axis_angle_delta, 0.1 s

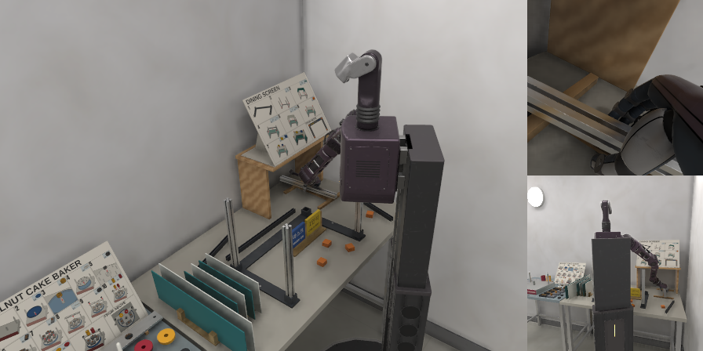R 297 -629 26, 28 -28 -92, -46 -88 13, 33, tips 12 16 104, 18 62 105, 4 62 106, -10 63 102, -23 65 92. Base. Camera 87 1208 1157, 19 -85 -50, -98 -19 -7

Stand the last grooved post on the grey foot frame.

position: 0.0 0.0 0.0; rotation: -0.91 0.09 -0.40 0.1; gripper: 2.8; thumb: 0.0 0.5 0.0; index: 0.0 -0.6 0.0; middle: 0.0 -0.6 0.0; ring: 0.0 -0.6 0.0; little: 0.0 -0.5 0.0
base: 0.0 0.0 0.0
